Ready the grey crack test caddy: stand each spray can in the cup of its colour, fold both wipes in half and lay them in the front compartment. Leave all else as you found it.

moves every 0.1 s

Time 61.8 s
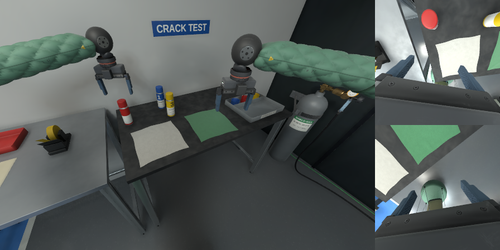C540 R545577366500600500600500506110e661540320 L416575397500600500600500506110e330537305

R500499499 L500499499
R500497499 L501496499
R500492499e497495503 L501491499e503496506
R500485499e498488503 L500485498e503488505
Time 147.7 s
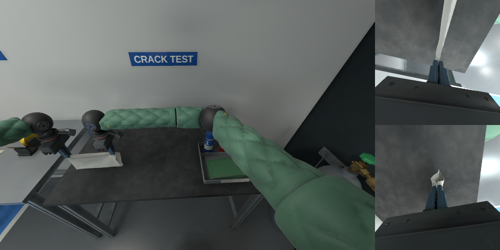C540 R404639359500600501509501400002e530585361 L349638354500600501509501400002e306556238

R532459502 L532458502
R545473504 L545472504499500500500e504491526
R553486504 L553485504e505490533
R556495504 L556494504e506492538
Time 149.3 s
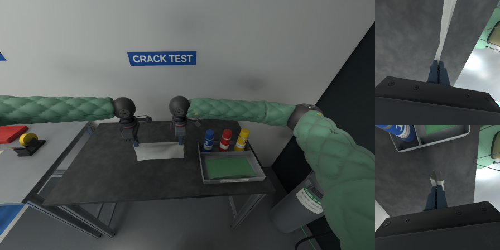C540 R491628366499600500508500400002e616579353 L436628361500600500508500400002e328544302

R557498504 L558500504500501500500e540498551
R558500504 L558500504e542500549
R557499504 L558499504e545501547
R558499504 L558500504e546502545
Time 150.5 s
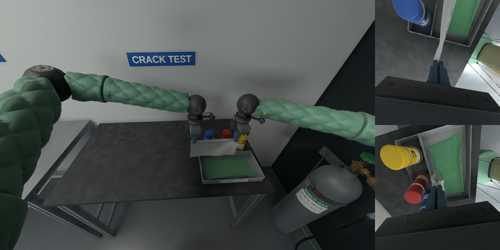C540 R566629372499600500506500400002e671570306 L510628368500600499506499400002e386543350

R552499504500500499500 L552500504e552507519
R544500504 L545501504
R537502504 L538504503
R524506504 L525508503
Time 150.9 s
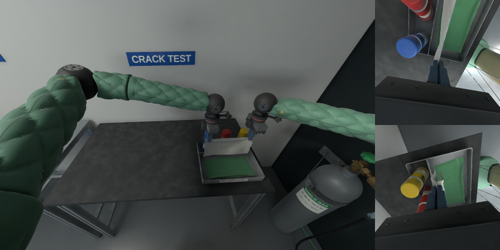C540 R583629374499600500506500400002e678567292 L528629370499600499506499400002e404544356

R512509503 L513510503
R504506502 L503507502
L500503500
hold
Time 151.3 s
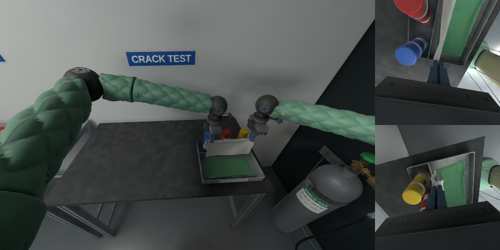C540 R585632375499600500506500400002e680568290 L531631371500600499506499400002e408547357

hold
hold
hold
hold
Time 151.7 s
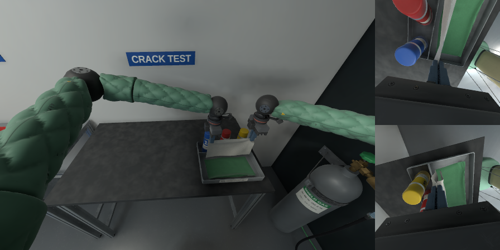C540 R586632375499600500506500400002e680568290 L531632371500600499506499400002e408547358

hold
hold
hold
hold
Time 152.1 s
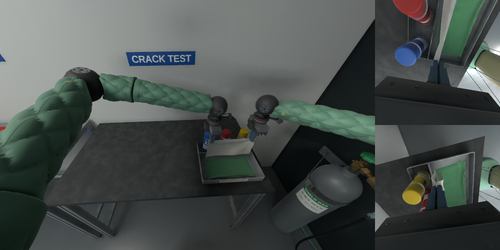C540 R586632375499600500506500400002e680568290 L531632371500600499506499400002e408547357

R499506501 L498506502
R498515502 L497515503
R497523499e495507507 L497524499e505516501
R497527493e497506504 L497528493e506516502
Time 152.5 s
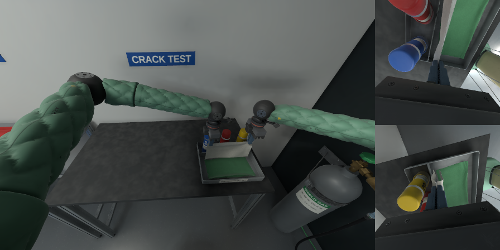C540 R585641375499600500506500400002e679570291 L530640371500600499506499400002e409551358

R499526484 L499526485
R500524477 L500525477
R501521475 L500522475501500500500
R501521475 L500522475
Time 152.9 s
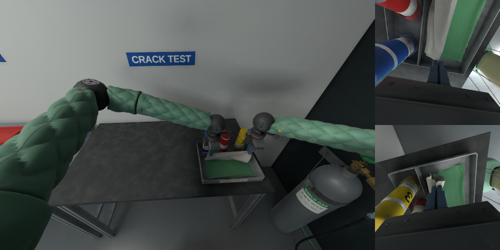C540 R585651366499600500506500400002e681572287 L530651362500600500506500400002e410557358

R501522475500500499500 L500523476
R501522476 L500523476e508516501
R501522476 L500523476e508514501
R501522476 L500522476
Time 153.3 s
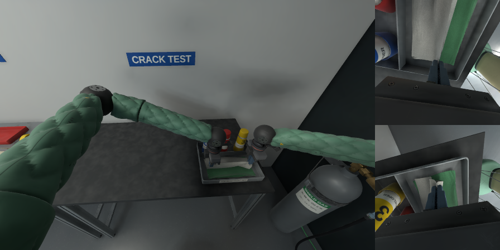C540 R586662356500600500506500400002e682573283 L531662353500600500506500400002e412563358

R501521476 L500521477
R501518479 L500518479
R501514483 L500515483
R500510488 L499511488
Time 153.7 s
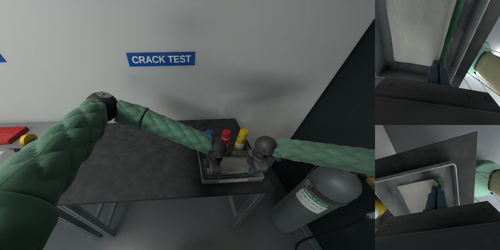C540 R586669349500600500506500400002e684575279 L531669345500600500506500400002e414569359

R499505493 L499505493
hold
hold
hold
R500499499500500500524 L499499499501500500523
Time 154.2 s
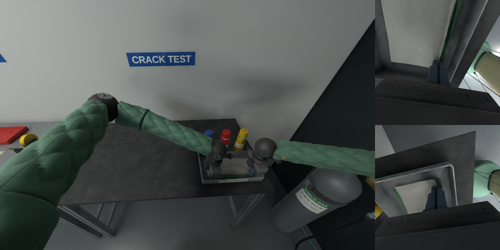C540 R586671347500600500506500400003e684575278 L532671344500600500506500400002e415571358

hold
hold
hold
hold
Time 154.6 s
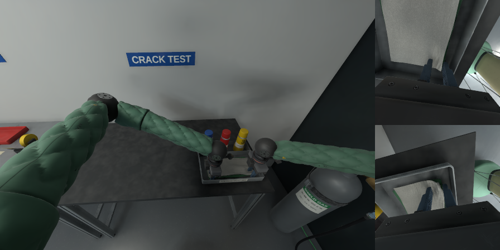C540 R586671347500600500506500400027e684575278 L531671344500600501506501400025e415570358

hold
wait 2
R499494499 L499494499
R499487499 L499487499
R499477499 L499477499
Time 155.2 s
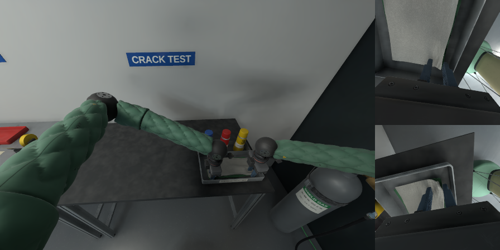C540 R586669347500600500506500400027e684575277 L531669344500600501506501400025e414569358

R500467499 L499467499e499483501
R502458498 L497459498e496477501
R504452497 L495452496e492473500
R507449495 L491449494e489472499
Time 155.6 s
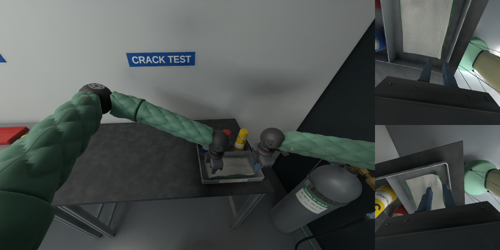C540 R587653347500600500506500400027e686569273 L530653343500600501506501400025e411560358

R512449494 L487449492
R515455492 L484455490e482474496
R516457492 L484457491e484476495
R513466493499500499500 L486467492e485482496
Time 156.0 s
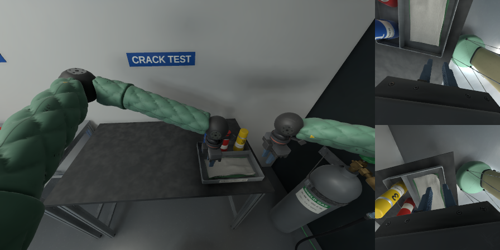C540 R594632344500600500506500400027e690562264 L525632340500600501506501400025e404546357

R509475495 L489476493e489488497
R505486497 L493485496e496493498
R502495498 L497495498499500500500e498501500
hold
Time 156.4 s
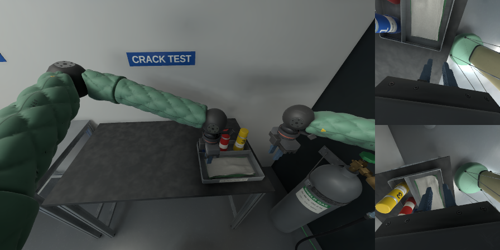C540 R597626343500600499506499400027e691559260 L522626339500600500506500400025e400542356

hold
hold
hold
hold
